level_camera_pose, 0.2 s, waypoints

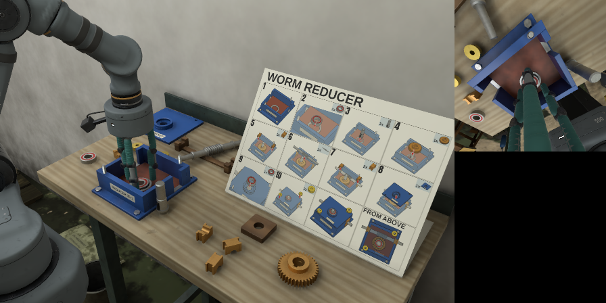R -214 597 816, 0 100 -1, 84 -1 -54, 51. Camera 629, 0 54 84, 100 1 0
R447649454500600499584499446051

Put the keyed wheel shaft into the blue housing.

R448642453501600501587500451051
